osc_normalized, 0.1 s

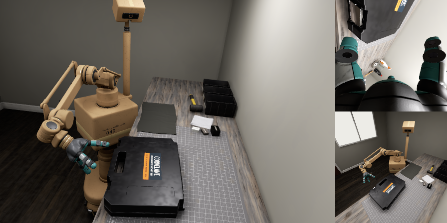R 703 -406 222, 64 58 -50, 37 34 86, 133, tips 0 -80 119, 70 40 119, -70 40 119. Camera 1458 -718 893, -65 60 -47, 64 76 8

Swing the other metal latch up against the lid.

done
